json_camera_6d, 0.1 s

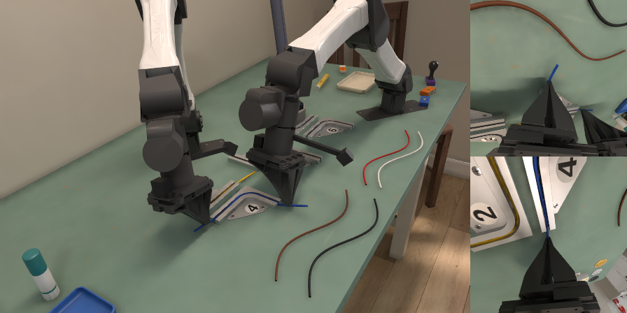R -57 118 700, 16 95 27, 79 4 -62, 2. L 107 86 726, -11 94 33, -62 19 -76, 1. Camera 491, -8 -84 -53
{"right": {"position": [-0.057, 0.118, 0.700], "rotation": [0.597, -0.317, 0.737, 0.785, 0.042, -0.618], "gripper": 0.002}, "left": {"position": [0.107, 0.086, 0.726], "rotation": [0.774, 0.288, -0.564, -0.623, 0.192, -0.758], "gripper": 0.001}}

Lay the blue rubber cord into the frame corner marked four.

{"right": {"position": [-0.057, 0.118, 0.700], "rotation": [0.596, -0.315, 0.738, 0.783, 0.026, -0.621], "gripper": 0.000}, "left": {"position": [0.107, 0.086, 0.726], "rotation": [0.775, 0.287, -0.563, -0.623, 0.194, -0.758], "gripper": 0.000}}
